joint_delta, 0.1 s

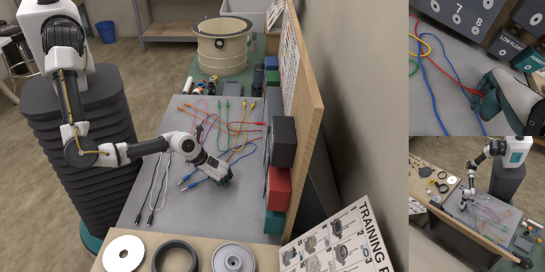R joints -14 40 99 13 -52 58, 390 -473 786, 9 11 -99, 78 -62 0, 0, tips 17 35 105, 19 56 108, 7 43 66, -10 40 59, -21 40 53. Torso joints 379. Base. Camera 123 -1119 1583, 25 73 -64, 93 -36 -5

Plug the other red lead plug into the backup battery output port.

R476567543560503494500t504522486i506478483m500500497r500501498l500501499 B500500500
